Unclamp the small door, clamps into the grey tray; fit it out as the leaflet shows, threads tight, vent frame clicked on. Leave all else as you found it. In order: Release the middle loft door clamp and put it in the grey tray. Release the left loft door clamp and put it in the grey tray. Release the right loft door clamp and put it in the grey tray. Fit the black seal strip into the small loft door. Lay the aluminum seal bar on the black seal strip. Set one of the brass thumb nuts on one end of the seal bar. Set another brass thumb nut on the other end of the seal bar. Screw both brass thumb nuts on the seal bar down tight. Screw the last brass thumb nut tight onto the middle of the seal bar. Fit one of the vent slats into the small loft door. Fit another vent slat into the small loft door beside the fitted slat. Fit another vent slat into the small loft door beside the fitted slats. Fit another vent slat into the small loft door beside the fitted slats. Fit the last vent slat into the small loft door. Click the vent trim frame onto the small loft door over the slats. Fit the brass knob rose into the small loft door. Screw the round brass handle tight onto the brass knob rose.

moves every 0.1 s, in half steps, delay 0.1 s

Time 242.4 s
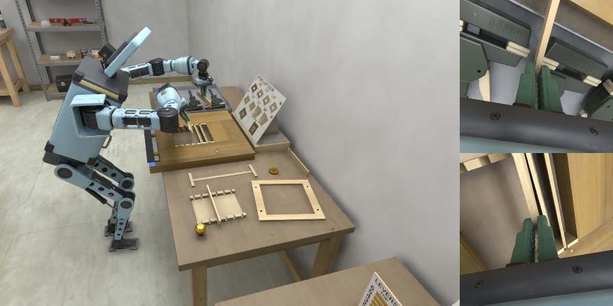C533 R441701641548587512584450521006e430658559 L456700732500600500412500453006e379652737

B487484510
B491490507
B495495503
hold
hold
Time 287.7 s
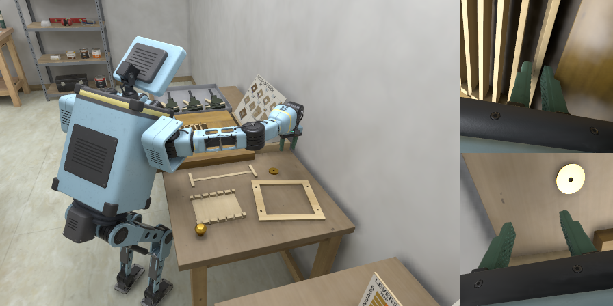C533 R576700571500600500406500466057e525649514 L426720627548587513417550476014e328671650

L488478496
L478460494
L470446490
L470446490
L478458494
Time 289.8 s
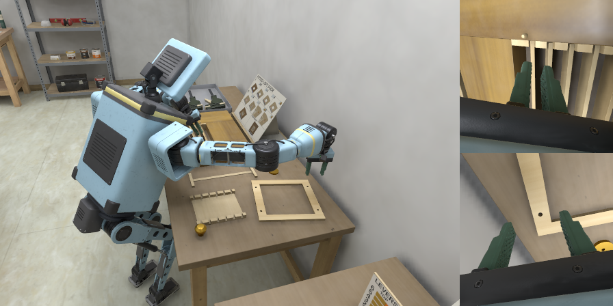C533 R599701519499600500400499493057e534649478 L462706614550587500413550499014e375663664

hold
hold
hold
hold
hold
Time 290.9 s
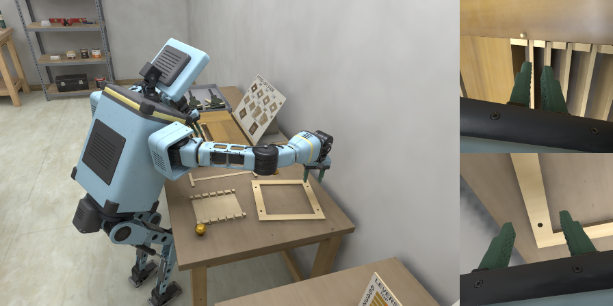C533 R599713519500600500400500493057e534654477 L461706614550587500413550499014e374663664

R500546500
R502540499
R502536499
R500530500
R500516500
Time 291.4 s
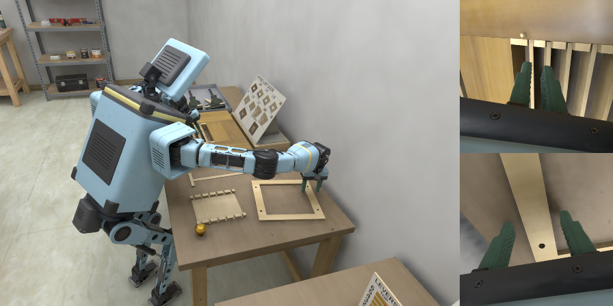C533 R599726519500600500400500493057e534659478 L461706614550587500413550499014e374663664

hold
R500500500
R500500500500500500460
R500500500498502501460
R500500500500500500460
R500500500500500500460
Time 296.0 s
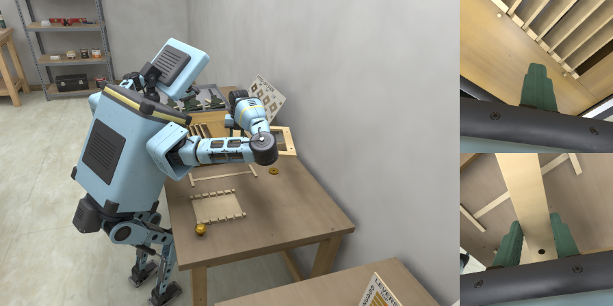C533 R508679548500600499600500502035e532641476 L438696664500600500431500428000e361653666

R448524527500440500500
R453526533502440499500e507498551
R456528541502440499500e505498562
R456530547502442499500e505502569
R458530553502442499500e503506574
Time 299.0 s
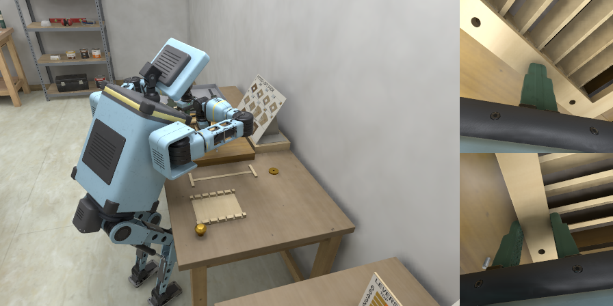C533 R465713608500600501472499596035e516655550 L438711663500600500431500427000e360659666

R500498500503500501500 L500500500
hold
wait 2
R498500501500500500500 L500502500501500502500
R498504501 L500504500
R500508500 L502508499
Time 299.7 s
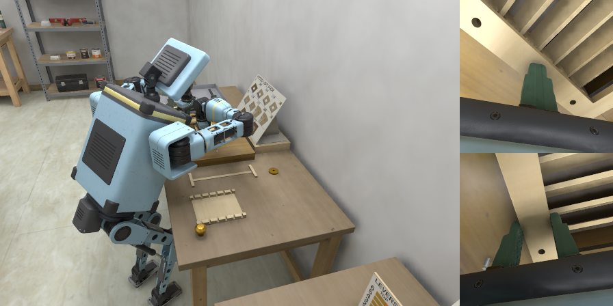C533 R465714608501600501472499596035e516655549 L438711663500600500431500427000e360659666

R500510500 L500510500
R500510500 L500510500
R500508500 L500510500
R500508500501500502500 L500510500
R500510500 L500510500
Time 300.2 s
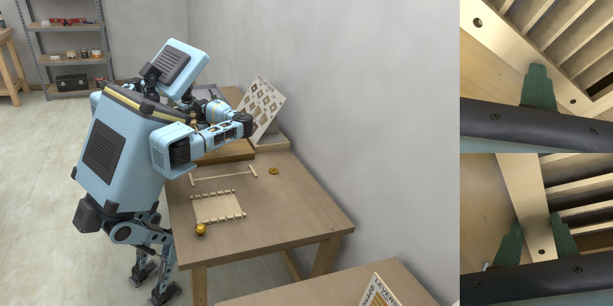C533 R465716608501600501472499596035e516656550 L438714663499600500431500427000e361660666

R500510500 L500510500
R500510500 L500508500
R500500500 L500500500
hold
hold
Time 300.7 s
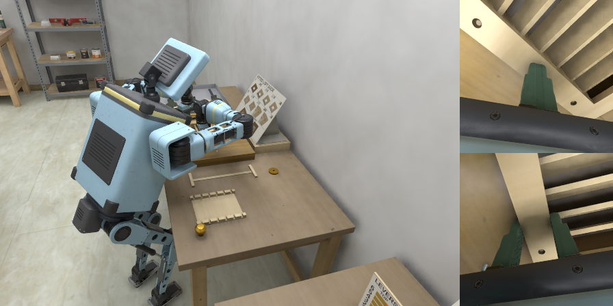C533 R465717608500600501472499596035e516657550 L438715663499600500431500427000e361661666

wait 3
L500502500
R501504502 L500506500
R501506502 L500508500
L500510500
R501508502 L500512500
R501510502 L500514500
hold
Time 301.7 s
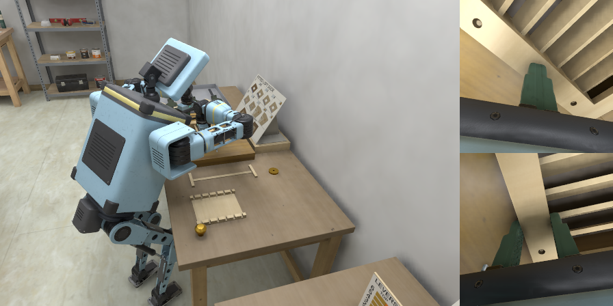C533 R465717608500600501472499596035e516657550 L438715663500600500431500427000e360661666

hold
hold
R501500502
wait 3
R501502502500500500512
hold
hold
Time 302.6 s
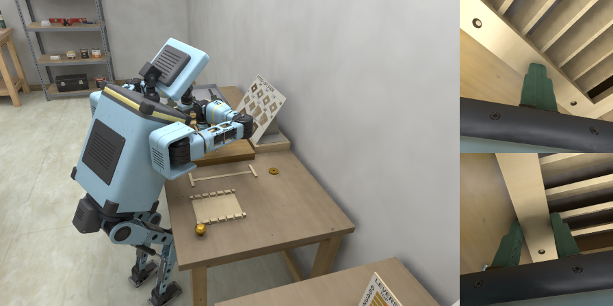C533 R465717608500600501472499596043e516657550 L438715663500600500431500427000e360661666

R501500502
R501494502 L500504500
R500476500 L500486500
R509462494499504498525 L508468493500500500540
R532452483499514498500 L530456473500496500540
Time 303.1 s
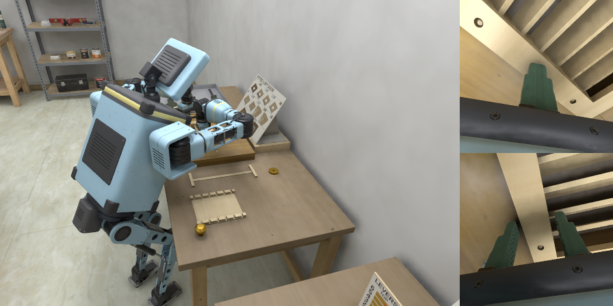C533 R465714608500600501472499596047e516656549 L438713663500600500431500427000e361661666

R561456470500528500500 L554460451500494500540
R590476456501542502500e549486427 L575476434500490500540
R609492449500550500500e553492410 L587490425500488500537e591490486
R613496447500552500500e547496406 L592496421500488500500e599492478
R610496446498552501500e539498407 L592496421500490500500e602494471
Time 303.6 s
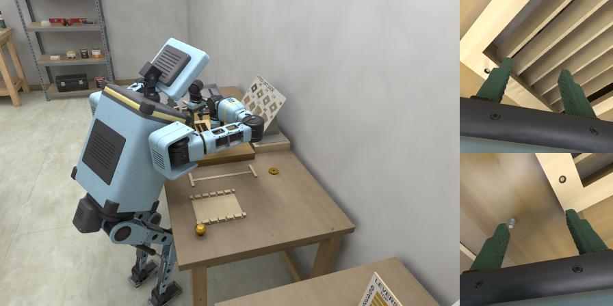C533 R487706598501600501507499600072e526652534 L456706648500600500438500422066e378658664

R612498445498552501500e531502410 L589496420500490500500e599496463
R613496447500552500500e525500411 L590494422499488498500e596494456
R613496447500552500500e518498415 L590496422499488498500
R612496445500554500500 L586496423500490500500
R610496446500554500500 L583496427500490500500
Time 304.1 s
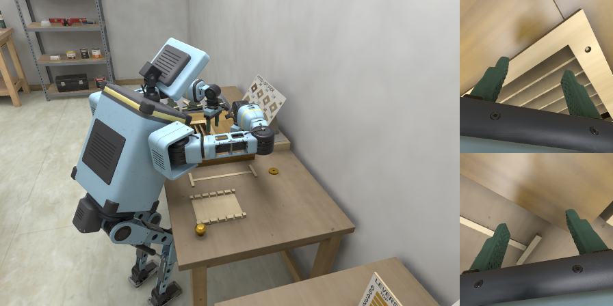C533 R518705583500600501554499584072e534651509 L480705626500600500446500416068e405656653

R611496448499552498500 L574496437499490498500
R613496447497552499500 L553498454499494498500
R611496448498552501500e500496455 L530498473501496497500
R605496450500548500500e499494464
R590496456502542499500 L501500497500500500500
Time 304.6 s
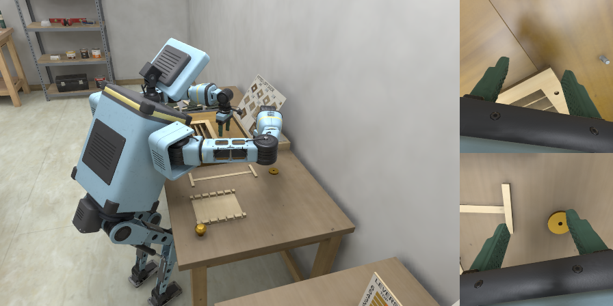C533 R549704568500600500588500548072e536652493 L495704613500600500452500412068e422656639

R565498468499532498500
R540500482499520498500
R517500493
R504500499
hold
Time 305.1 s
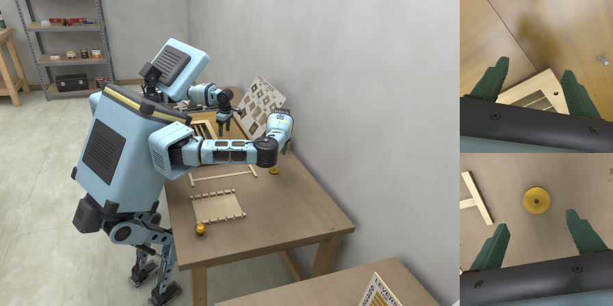C533 R561704562501600500596499529072e535652489 L495704613500600500452500412068e422656639

hold
R500516500
R501536497
R501556497499502503500
R501568497
R501564497e500518500
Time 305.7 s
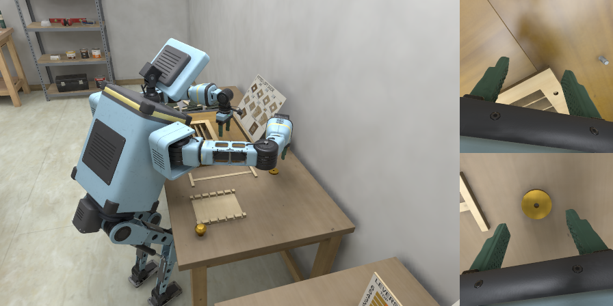C533 R561713562500600500596500528072e535655489 L495704613500600500452500412068e422656639

R501550497
R500540500
R500538500
R500534500
R500526500
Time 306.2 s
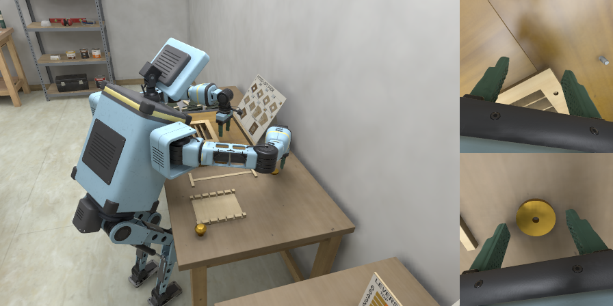C533 R562726561500600499596501528072e535660489 L495704613500600500452500412068e422656639

R500516500
hold
hold
R500498500500500500460
R500498500500500500460
R500500500500500500460
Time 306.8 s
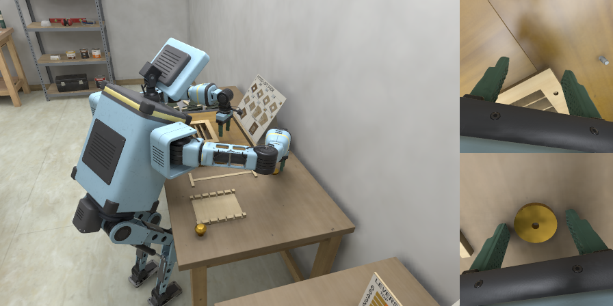C533 R562729561500600500596500528071e535662490 L495704613500600500452500412068e422656639

R500500500500500500460
R500500500500500500490
R500500500500500500490
R500500500500500500490
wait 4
R500480500 L481498512500502500500
R500458500 L458498523500504500500e460496539
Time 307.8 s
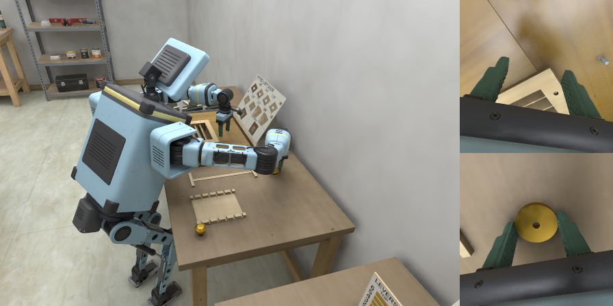C533 R562728561500600499596501528050e535662490 L495704613500600500452500413068e422656639

R498434501 L427496537500506500500e433496560
R494422502500498500500e502466493 L403492549500508500500e415500568
R480420508500492500500 L391490556500510500500e398502570
R456432515500484500500 L387492557500512500500e393500561
R424458525500472500500 L385494558498510501500e386502553
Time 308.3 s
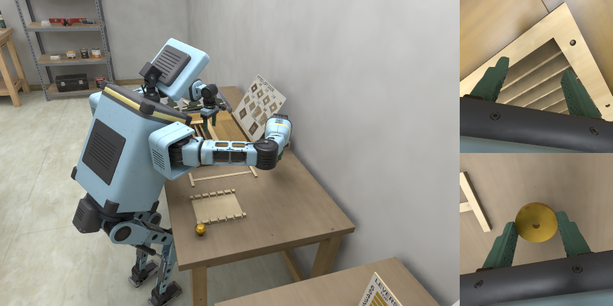C533 R558710562500600500595500532050e535655489 L471702625501600500445501416068e403655654

R400480535500464500500 L385492558499510503500e382500544
R389492539498460501500 L385494558501510502500e380502534
R389494539498458501500 L385492558501510502500e378504524
R388494537501458502500 L385492558499512503500e377500514
R388494537501460502500 L387492557498512501500e372498503
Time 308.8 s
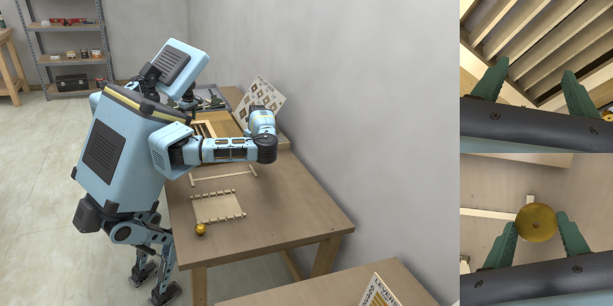C533 R531705572500600500577500563050e536652494 L440700641501600500438500422068e370656665

R389494539500460500500 L388492555500510500500e379498492
R387494540500458500500 L398494551501508502500e391498485
R386496538499458503500 L423496539501506502500
R391492539501460502500 L452496525500504500500
R396494536500462500500 L477498511
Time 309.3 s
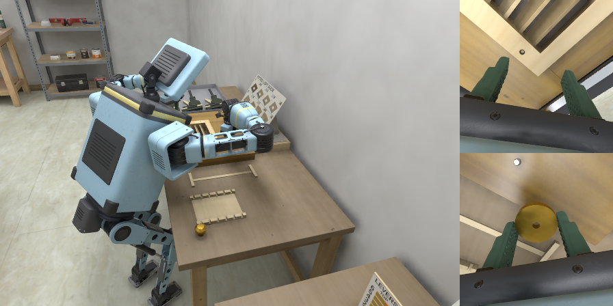C533 R499703583500600500547500588050e534650511 L415698654501600500432500427068e340656663

R404496534500464500500 L493500505
R427496527501472502500
R453498516501482502500e484490536 L500500500
R479498506e490492519
R494498502500498500500
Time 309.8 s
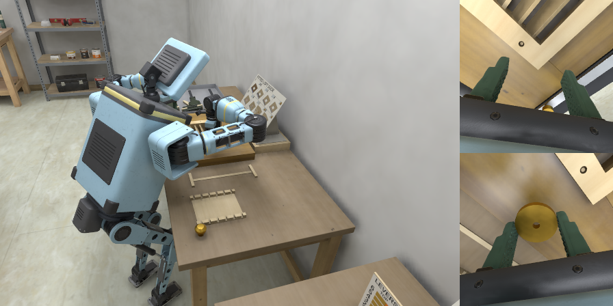C533 R479702590500600500523500597050e528649529 L413698655500600500431500427068e336656662

R500500500
hold
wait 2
R513510499
R525522497
R532530494
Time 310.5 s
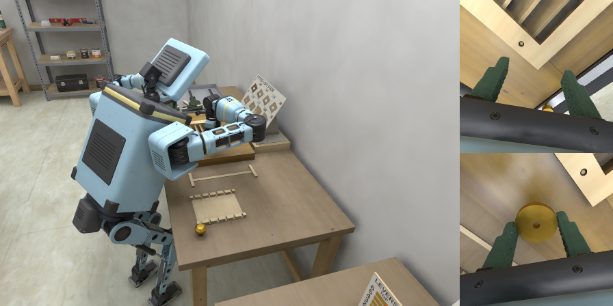C533 R480703590500600500523500597050e528649529 L413698655500600500431500427068e336656662

R534532493502500499500
R522528496
R508524499
hold
R500504500
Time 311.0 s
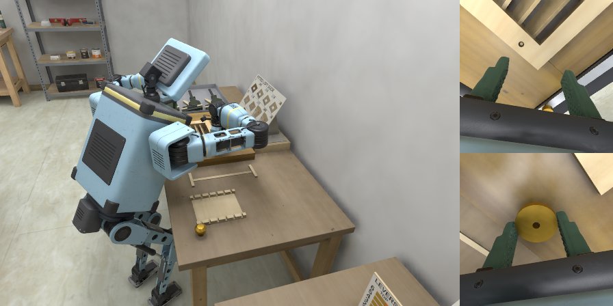C533 R487711589500600500523500597050e530654525 L413698655500600500431500427068e336656662

hold
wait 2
R498500501
R498502501
R498506501
R500508500
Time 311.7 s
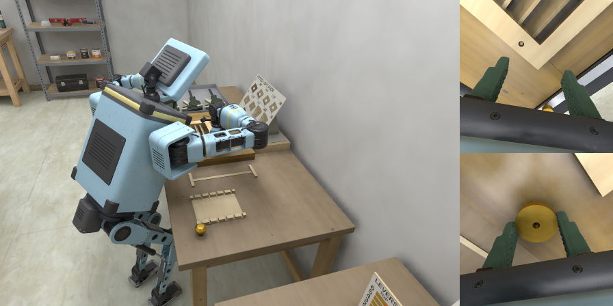C533 R486712589500600500523500597050e530654525 L413698655500600500431500427068e336656662

R500510500
R500510500
R500510500
R500510500
R500510500
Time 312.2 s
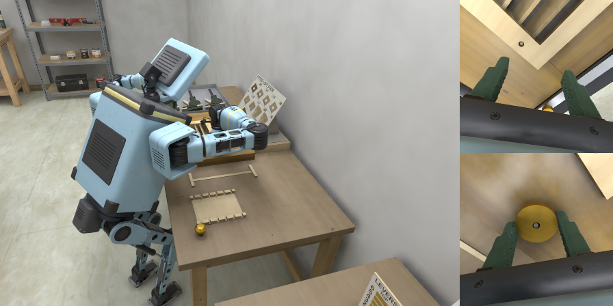C533 R486714589500600500523500597050e530656525 L413698655500600500431500427068e336656662

R500510500
R500510500
R500510500
R500508500
R500508500
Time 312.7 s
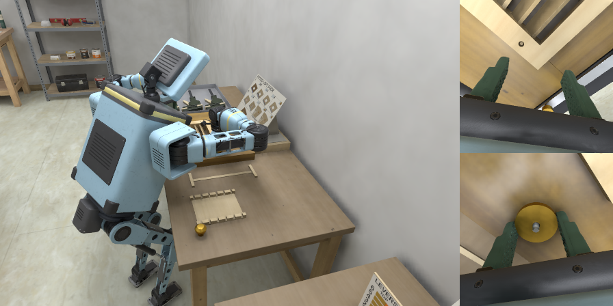C533 R486717589500600500523500597050e530658525 L413698655500600500431500427068e336656662

hold
R500500500
hold
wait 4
R500500500500500500511
hold
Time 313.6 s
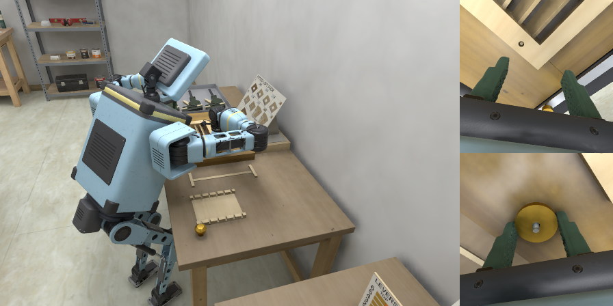C533 R486717589500600500523500597050e530658525 L413698655500600500431500427068e336656662

hold
hold
R500492500 L507500497
R500472500 L527502487500498500500
R507456491500504500500 L552504473500496500500
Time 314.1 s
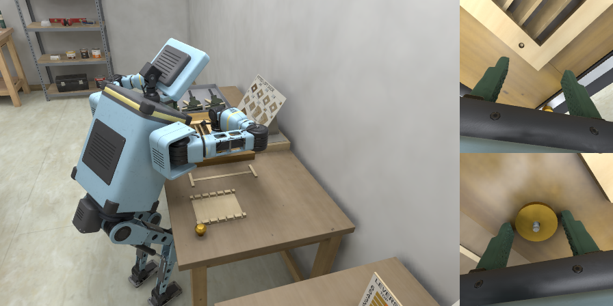C533 R486716589500600500523500597061e530658525 L414698654500600500432500427068e337656662

R527450470498512501500 L581506460500492500500
R550452448498522501500 L602506449500490500500
R568464426500530500500 L613506443500490500500e627496506
R578474414500534500500 L613508443500490500500e625492496
R581480410500536500500 L613508443500490500500
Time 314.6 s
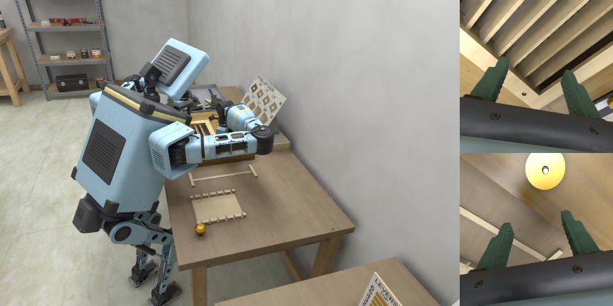C533 R498704576500600500541500591061e534652511 L439700642500600500438500422068e362656666

R581480410498536501500e501492382 L613508443500490500500
R579480415498534501500e493494389 L613508443500490500500
R566484427500528500500e488496408 L614506445501490497500
R548488447499520498500e487500434 L613508443501490497500
R528492468499514498500 L612506445499490498500
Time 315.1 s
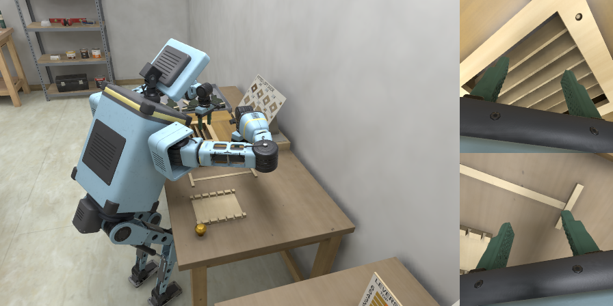C533 R518699554499600500566500575061e534651480 L470702626500600500445500416068e396656658

R512498487 L609508449500490500500
R504500499 L596508454500492500500
L568506465499494498500
L542502481
L517500495
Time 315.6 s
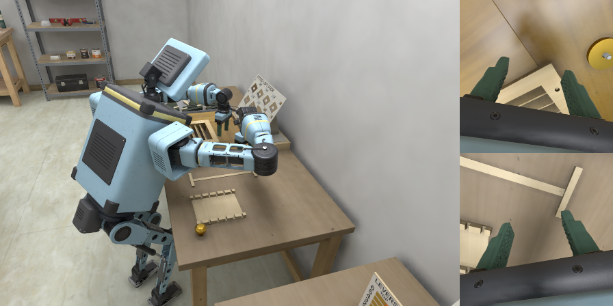C533 R521698551500600500569500572061e533651475 L494704613499600500452499412068e421656640

hold
hold
L500500500
B499499498
B494497492
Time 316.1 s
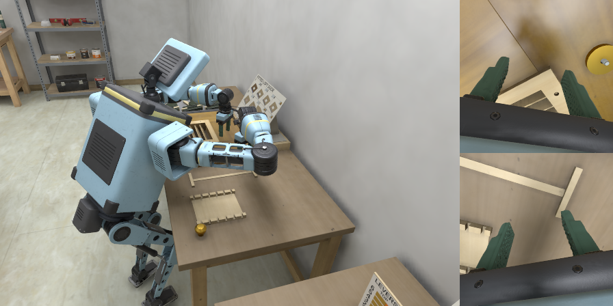C533 R521698551500600500569500572061e533651475 L495704613500600500452500412068e422656638

B487494481
B479490469
R498498494500500500500 B471486458
B464483448
R499500496 B458481440
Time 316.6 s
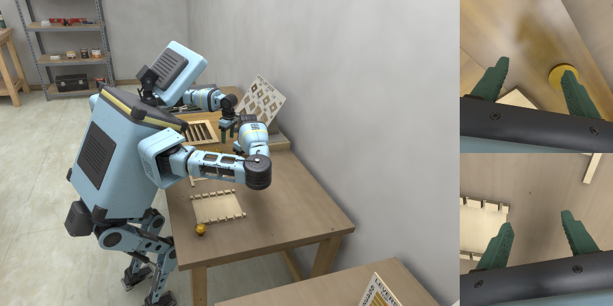C533 R519698526500600499577501564061e525651454 L501704591500600499443499418068e429656626

B454480433
B450479428
B448478424
B446477423
B446477423
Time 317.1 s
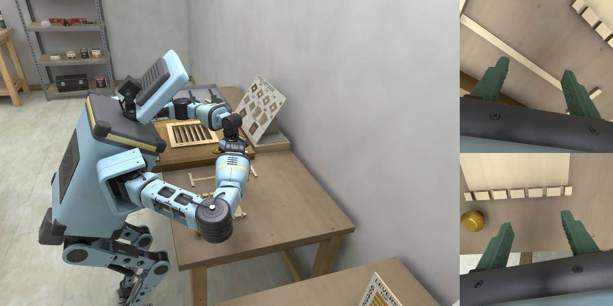C533 R503698466500600500591500541061e491651397 L502704533500600500423500436068e443656588

B448478424
B450479428
B454480433
B459481440
B465484448
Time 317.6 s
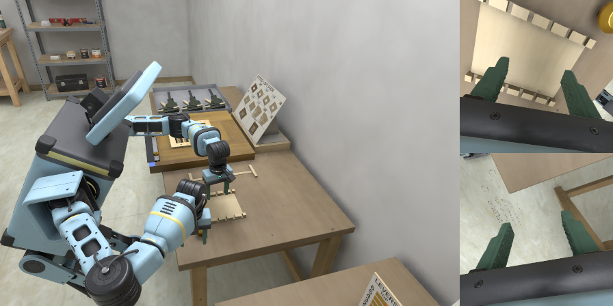C533 R470698411500600500599500515061e439651347 L488704476500600500408500460068e446656544

B471487457
B478490468
B486493479
B494496490
hold
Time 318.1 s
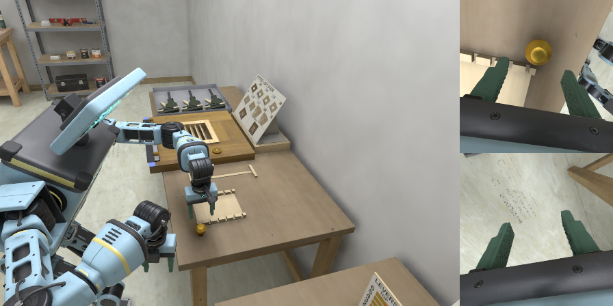C533 R450698389500600500600500502061e406651328 L476704451500600500404500472068e442656522

hold
hold
hold
hold
hold
